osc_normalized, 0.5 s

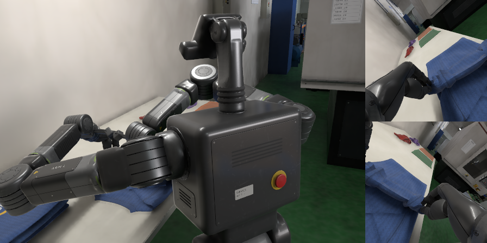R 356 52 908, 13 -16 -98, 60 -77 21, 0, tips 16 39 125, 22 54 126, 4 51 127, -13 47 122, -28 49 109. L 528 175 909, 12 -17 -98, -60 77 -21, 1, tips 15 -36 125, 21 -52 126, 3 -52 127, -13 -47 121, -27 -49 110. Base. Camera -528 421 1405, 84 -43 -33, -47 -88 -3

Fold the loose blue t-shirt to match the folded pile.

[-0.129, 0.200, -0.239, 0.000, 0.000, 0.000, 1.00, 0.000, 0.000, 0.000, 0.000, 0.000, 0.000, 0.000, 0.000, 0.000, 0.000, 0.000, 0.000, 0.000, 0.000, 0.000, -0.126, 0.206, -0.265, 0.005, 0.000, 0.001, 1.00, 0.000, 0.000, 0.000, 0.000, 0.000, 0.000, 0.000, 0.000, 0.000, 0.000, 0.000, 0.000, 0.000, 0.000, 0.000, 0.000, 0.000, 0.000]
